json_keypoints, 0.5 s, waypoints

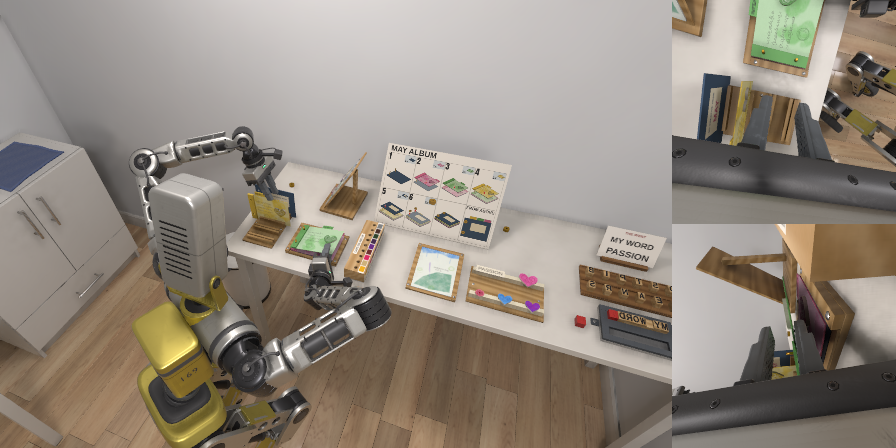R 486 48 54, 76 64 -11, 3 -20 -98, 23. L 422 254 214, 15 -29 -94, -88 -48 0, 26. Base. Camera -74 -665 1079, 46 54 -70, 75 -66 -2
{"right": {"points": [395.0, -28.9, 67.4, 485.2, 52.7, 75.4, 486.6, 44.0, 33.5]}, "left": {"points": [403.5, 288.7, 327.1, 401.6, 242.7, 213.9, 442.3, 264.7, 213.7]}, "base": [0.0, 0.0, 0.000]}

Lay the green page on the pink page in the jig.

{"right": {"points": [368.1, -64.1, 108.4, 454.2, 21.6, 118.3, 455.5, 14.5, 76.2]}, "left": {"points": [382.3, 439.2, 265.6, 406.5, 345.4, 191.2, 447.2, 367.4, 191.0]}}
